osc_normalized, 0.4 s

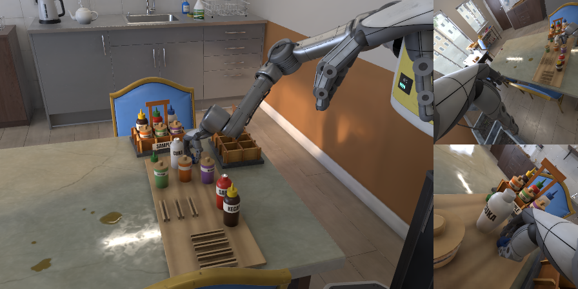R 672 -438 30, 0 -1 -100, 65 -76 0, 23, tips 15 32 134, 26 71 135, 7 71 135, -11 44 68. L 454 400 589, 0 0 -100, -91 42 0, 104, tips 9 10 133, 25 -112 135, 7 -113 135, -11 -113 131. Base. Camera 694 829 763, -8 -88 -47, -100 8 1

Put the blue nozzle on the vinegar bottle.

[0.000, -0.001, 0.237, 0.000, 0.000, 0.000, 0.85, 0.000, 0.000, 0.000, 0.000, 0.000, 0.000, 0.000, 0.000, 0.000, 0.000, 0.007, -0.028, 0.000, 0.000, 0.000, 0.000, 0.000, 0.000, -1.00, 0.000, 0.000, 0.000, 0.000, 0.000, 0.000, 0.000, 0.000, 0.000, 0.000, 0.000, 0.000, 0.000, 0.000, 0.000]
